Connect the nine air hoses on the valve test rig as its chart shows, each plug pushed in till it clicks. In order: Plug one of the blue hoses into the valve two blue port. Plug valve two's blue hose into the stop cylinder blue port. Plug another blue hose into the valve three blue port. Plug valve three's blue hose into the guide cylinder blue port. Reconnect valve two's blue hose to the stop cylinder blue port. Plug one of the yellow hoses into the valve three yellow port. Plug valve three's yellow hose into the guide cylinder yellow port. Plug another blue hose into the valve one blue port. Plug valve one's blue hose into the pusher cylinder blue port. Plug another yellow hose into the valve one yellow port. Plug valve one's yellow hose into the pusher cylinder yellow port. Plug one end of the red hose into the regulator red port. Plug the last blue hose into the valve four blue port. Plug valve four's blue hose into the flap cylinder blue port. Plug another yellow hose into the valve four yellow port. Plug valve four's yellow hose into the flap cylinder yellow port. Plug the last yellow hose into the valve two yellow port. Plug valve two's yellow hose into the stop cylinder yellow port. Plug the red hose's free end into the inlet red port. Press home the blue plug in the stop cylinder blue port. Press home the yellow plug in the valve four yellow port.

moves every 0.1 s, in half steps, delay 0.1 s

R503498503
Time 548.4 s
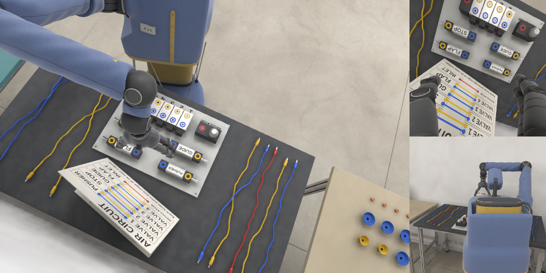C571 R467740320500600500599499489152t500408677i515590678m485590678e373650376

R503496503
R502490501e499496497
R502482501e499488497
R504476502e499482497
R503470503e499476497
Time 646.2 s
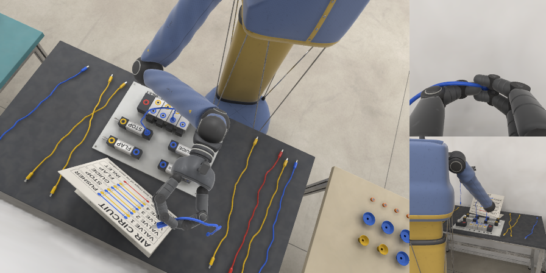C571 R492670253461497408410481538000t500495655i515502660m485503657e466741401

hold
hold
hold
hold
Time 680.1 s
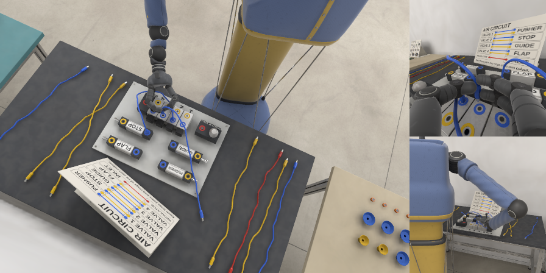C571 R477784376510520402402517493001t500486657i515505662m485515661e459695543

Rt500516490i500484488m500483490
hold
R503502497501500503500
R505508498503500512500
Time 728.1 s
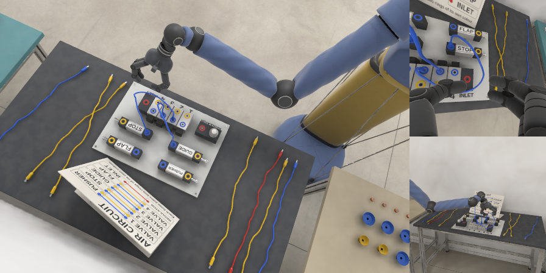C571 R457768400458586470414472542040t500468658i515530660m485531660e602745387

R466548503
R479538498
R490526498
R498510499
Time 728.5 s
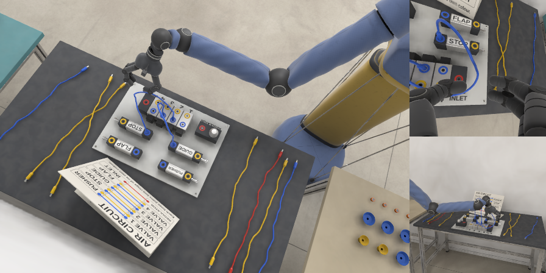C571 R451777401459586470413473541040t500468658i515530660m485531660e600745396

hold
hold
hold
hold
hold
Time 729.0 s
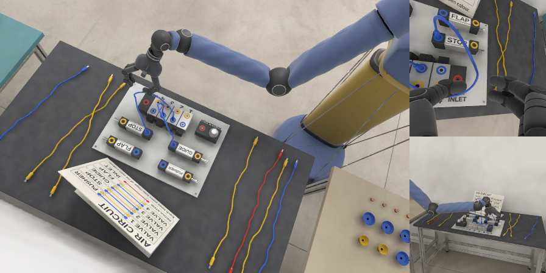C571 R451777401458586470413472542040t500468658i515530660m485531660e601746397

R503496499
R503496497
hold
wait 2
R494514493e492498529
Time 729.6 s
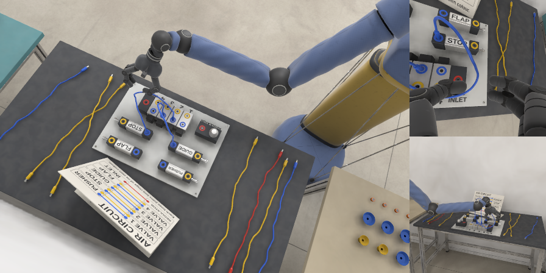C571 R451778400458586470413472542040t500468658i515530660m485531660e601746396

R484534487t500507501i500495500m500495500e489498541
R481546483e490498544
R482546481t500506500i500495500m500495500
R482544481t500500499i500499499m500499499
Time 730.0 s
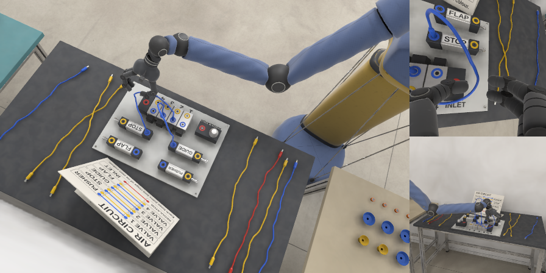C571 R447785397459586471413473541031t500473659i515526660m485527660e600746403

R484542482t500501498i500498499m500498499
R491524490t500497500i500499500m500499500
Rt500500499i500498500m500498500
Rt500501501
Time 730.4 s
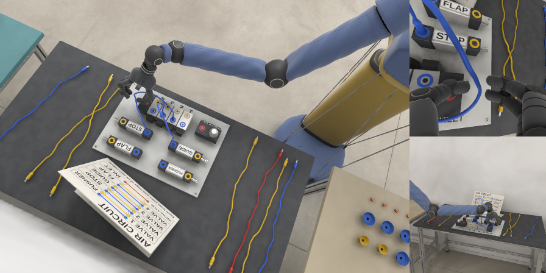C571 R444793395459586471413473541029t500473658i515525660m485525660e599746406

Rt500502500
Rt500503500i500497500m500497500
Rt500504500i500495500m500495500
hold
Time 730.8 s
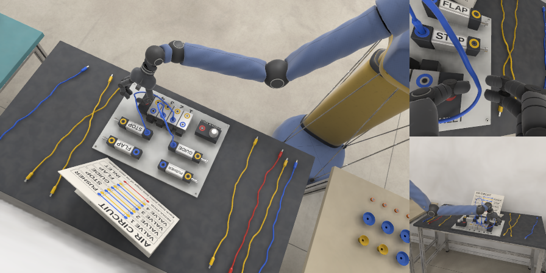C571 R444793395458586470413472542024t500475658i515522660m485523660e599746406

Rt500504500i500495500m500495500
Ri500495500m500495500
Rt500503500i500495500
Rt500503500i500495500m500495500
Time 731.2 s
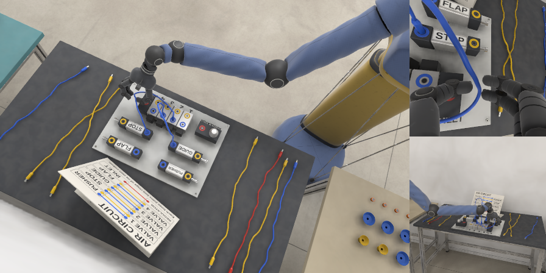C571 R444793395458586470413472542014t500480658i515516660m485517660e599746406

Rt500504500i500495500m500495500
Rt500504500i500495500
Rt500504500i500495500m500495500
Rt500504500i500495500m500495500
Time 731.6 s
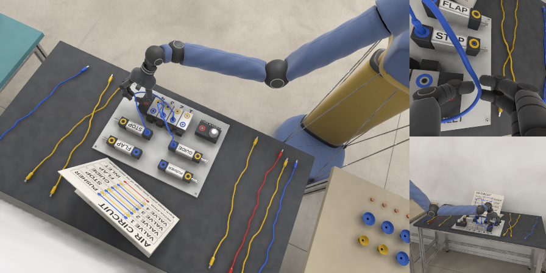C571 R444793395458586470413472542004t500484658i515510660m485511660e599746406

Rt500504500i500497500
Rt500504500
R504492500t500505500
R507476503t500500499i500499500
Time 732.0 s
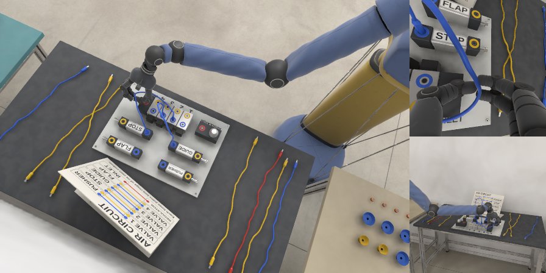C571 R444793395458586470413472542000t500489659i515507660m485507660e599746406

R513456505500504500500t500501498i500497499m500497499
R517432505499510497500t500503497i500496498m500496498
R523418501500514496500t500504498i500496498
R522414494500518494500m500497499
